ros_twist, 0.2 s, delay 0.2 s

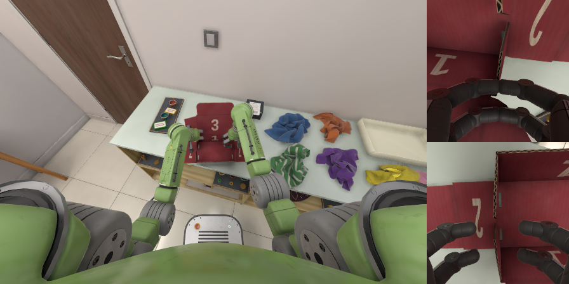R 516 -118 84, 0 0 -100, -2 100 0, 45, tips 18 -31 131, 18 30 130, -18 30 130, -18 -30 130. L 578 100 85, 55 -15 -82, 2 98 -17, 0, tips 19 6 128, 18 -4 129, -18 -4 130, -18 6 129. Base. Head 0 57. Camera 99 0 764, 54 0 -84, 0 -100 0

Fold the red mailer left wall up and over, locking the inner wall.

right_twist: {linear: {x: -0.001, y: 0.000, z: -0.062}, angular: {x: 0.00, y: 0.00, z: 0.00}}
right_gripper: {position: 0.030}
right_thumb: {thumb_x: 0.000, thumb_y: 0.010, thumb_z: 0.000}
right_index: {index_x: 0.000, index_y: -0.019, index_z: 0.000}
right_middle: {middle_x: 0.000, middle_y: -0.011, middle_z: 0.000}
right_ring: {ring_x: 0.000, ring_y: 0.019, ring_z: 0.000}
left_twist: {linear: {x: 0.000, y: 0.000, z: 0.000}, angular: {x: 0.00, y: 0.00, z: 0.00}}
left_gripper: {position: 0.000}
left_thumb: {thumb_x: 0.000, thumb_y: 0.000, thumb_z: 0.000}
left_index: {index_x: 0.000, index_y: 0.000, index_z: 0.000}
left_middle: {middle_x: 0.000, middle_y: 0.000, middle_z: 0.000}
left_ring: {ring_x: 0.000, ring_y: 0.000, ring_z: 0.000}
cmd_vel: {linear: {x: 0.000, y: 0.000}, angular: {z: 0.00}}
head: {pan: 0.00, tilt: 0.00}
